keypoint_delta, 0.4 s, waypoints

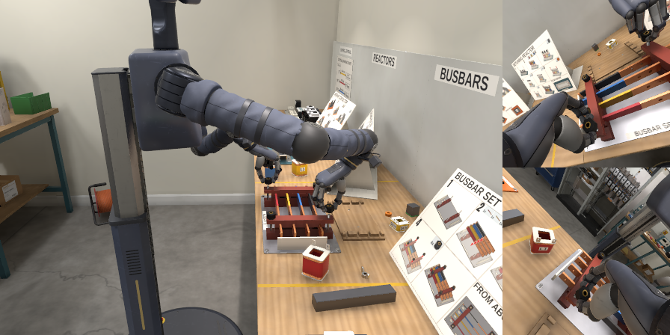R 228 505 988, 0 100 1, -98 0 -20, 21, tips 14 26 124, 23 63 125, 6 63 125, -10 43 55, -22 42 51. L 56 505 1209, 4 100 -1, -98 3 -20, 20, tips 15 -27 124, 25 -62 126, 6 -62 125, -11 -43 56, -22 -41 51. Base. Camera 1464, 0 36 93, 100 1 0

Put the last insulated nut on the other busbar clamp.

R499508499486500497515500503t501515496i499491497m501494498r500500500l500500500 L500507501514500502485501496t503483495i498512496m500506498r500500500l501501501 B500500500
